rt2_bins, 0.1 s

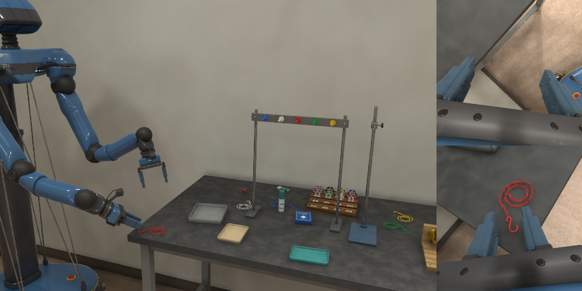R 731 -9 39, 54 63 -55, 76 -65 0, 36. L 597 260 98, 25 -1 -97, -71 -68 -17, 94. Base. Camera 1742 -1086 742, -50 83 -26, 86 51 0

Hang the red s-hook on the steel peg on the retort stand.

0 129 128 126 128 128 128 158 128 128 128 128 128 128 0 128 128 128
